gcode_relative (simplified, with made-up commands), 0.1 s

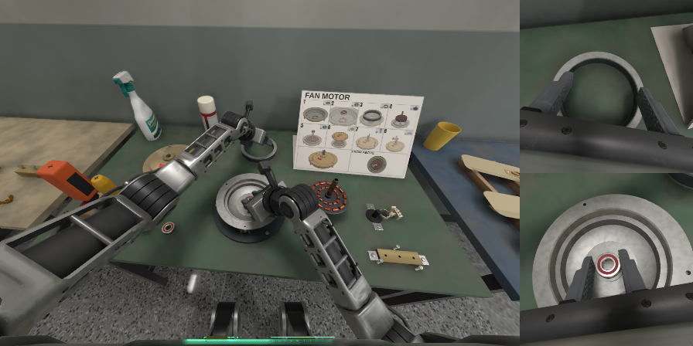R 406 28 53, 50 50 -70, 71 -71 0, 33. L 676 2 67, 61 -34 -72, -49 -87 0, 86. Base. Head 0 49. Camera 118 0 496, 66 0 -75, 0 -100 0

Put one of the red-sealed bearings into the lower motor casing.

T1 G91 G1 X-0.3 Y-0.4 Z-0.4 A0.6 B-1.0 C0.0 S0.2
